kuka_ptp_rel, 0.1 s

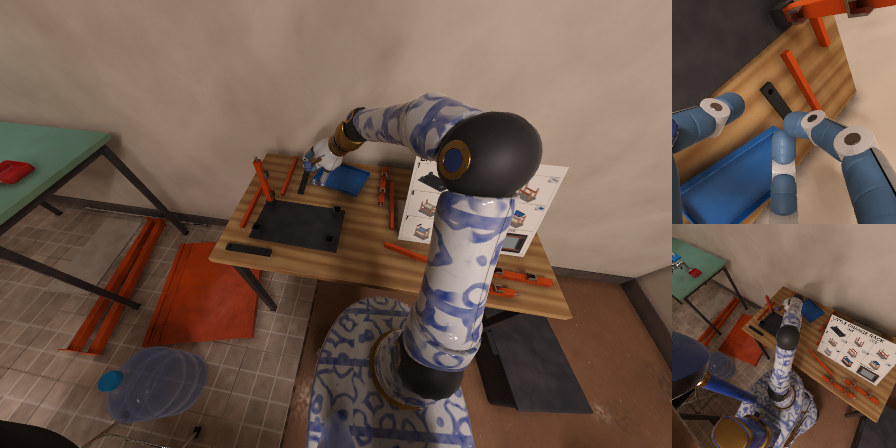R joints 5 25 27 97 29 37 -24, 569 272 963, 26 57 -78, 86 24 46, 22, tips 0 -40 147, 7 4 147, -8 4 147. Torso joints 430. Base. Camera 13 156 1445, 58 4 -81, 7 -100 0

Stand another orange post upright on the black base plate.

PTP_REL {A1 -0.52, A2 -1.36, A3 -1.00, A4 1.36, A5 -3.50, A6 -0.56, A7 -1.69}
GRIP(21.7)
